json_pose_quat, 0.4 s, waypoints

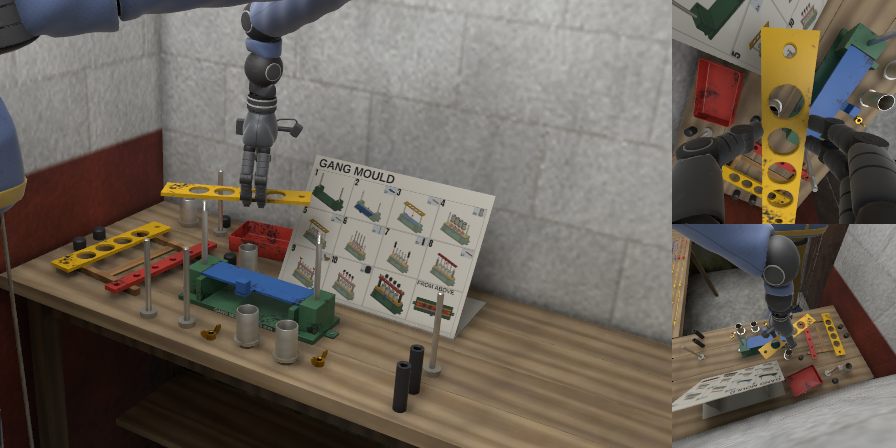R 720 -160 223, 0 3 -100, -85 -52 -2, 52, tips 0 -37 176, 15 37 178, -15 37 178. Base. Camera -565 -1238 860, 76 52 -39, 58 -81 6
{"arm": {"position": [0.720, -0.160, 0.223], "rotation": [0.015, -0.873, 0.487, 0.009], "gripper": 0.052, "thumb": [0.000, -0.037, 0.176], "index": [0.015, 0.037, 0.178], "middle": [-0.015, 0.037, 0.178]}, "base": [0.000, 0.000, 0.000]}

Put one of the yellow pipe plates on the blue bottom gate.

{"arm": {"position": [0.693, -0.276, 0.243], "rotation": [0.013, -0.744, 0.667, 0.017], "gripper": 0.037, "thumb": [0.000, -0.010, 0.167], "index": [0.015, 0.015, 0.172], "middle": [-0.015, 0.016, 0.172]}}
